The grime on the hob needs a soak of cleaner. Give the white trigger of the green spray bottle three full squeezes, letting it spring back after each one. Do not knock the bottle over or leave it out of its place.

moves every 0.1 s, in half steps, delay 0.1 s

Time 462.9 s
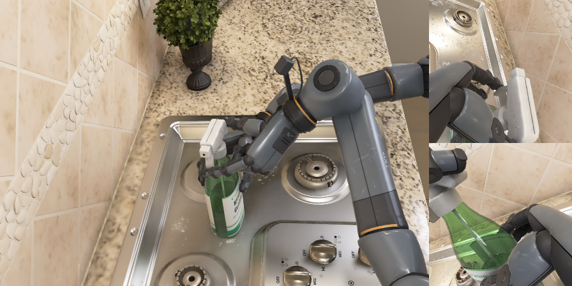C542 R490668409476541412404500527057t518510624i527584625m506583625r484582621e610660469 L491641404420540544527458587061t516507624i528404625m506456569r487460561e558654331

R498498501t499486500i501513500m500514500r499514500 L500502497t501505499i501491498m500500504r500500505
R502494509t500484499i501515500m500517500r499514500 L508496494t501506498i501492497m500500504
R507488521t500487498i501511499m500514500r499512500 L518488488t501505498i501496499m500500503r500500502e493498488
R512482537i501507499r499508500 L535480479500504500500t500502499i500499500r500500501e484498472
R516476551i500503499r499506500 L548476473500512500500t499500500r500500501
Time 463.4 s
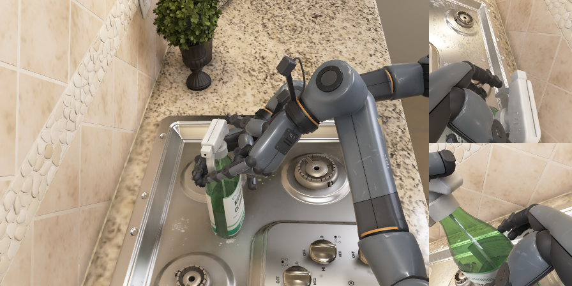C542 R491668411476540412404500526096t517490623i529603624m506604625r483601621e611660469 L493640402420541544527458587072t518513622i529394623m506456574r487460566e558655330

R518472563 L559472467499522498500e505540472
R519468567 L560468463500532500500e523562481
R518470563 L553470464500536500500e521558475
R516476551 L543474467500536500500
R511482538 L531482475500530500500
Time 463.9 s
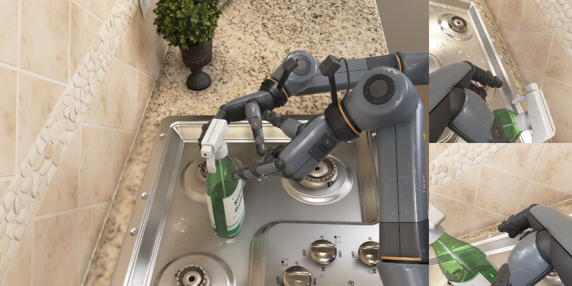C542 R495660427476541412404500527096t516487622i529603625m506607625r482607621e617657472 L508633394432541561546458579072t517513622i529395624m506456574r487460566e559665322

R506488523 L520488483500522500500
R502494512 L511494494500512500500
hold
hold
L500500500500500500500
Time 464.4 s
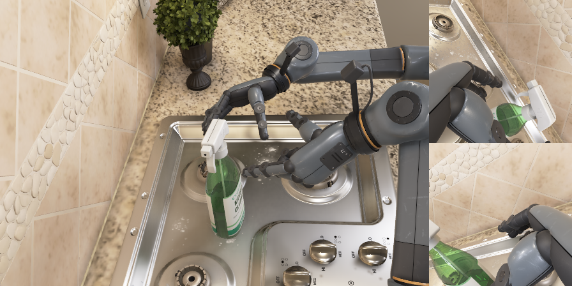C542 R497657433476541412404500526096t516487622i529603625m506607625r482607621e619656473 L513630391443540572559458569072t517513622i529395624m506456574r487460566e560669317

hold
hold
hold
hold
hold
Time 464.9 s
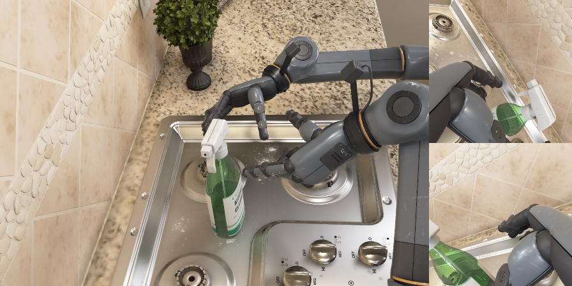C542 R497657433476541412404500527096t516487622i529603625m506607625r482607621e619656473 L513630391444540572559458569072t517513622i529395624m506456574r487460566e560669317

L500500500
hold
hold
hold
hold
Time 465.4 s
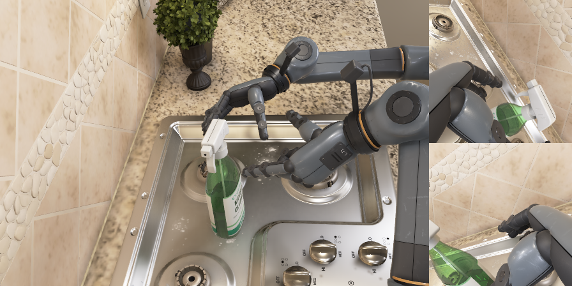C542 R497657433476541412404500527096t516487622i529603625m506607625r482607621e619656473 L513630391444540572559458569072t517513622i529395624m506456574r487460566e560669317

done
